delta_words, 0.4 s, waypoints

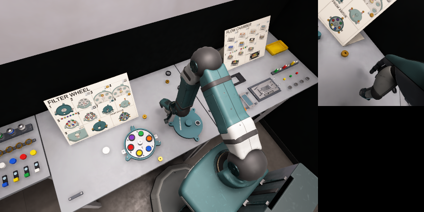R 128 1026 526, 7 100 4, -53 0 85, 34, tips 15 13 124, 15 80 126, 6 44 74. Base. Camera 1943, 8 88 47, 100 -9 0

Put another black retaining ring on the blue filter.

R right 82 down 14 away 145 tipaway 3 cw 7 tipright 4 close 1t500500501i500500500m500500500 B500500500
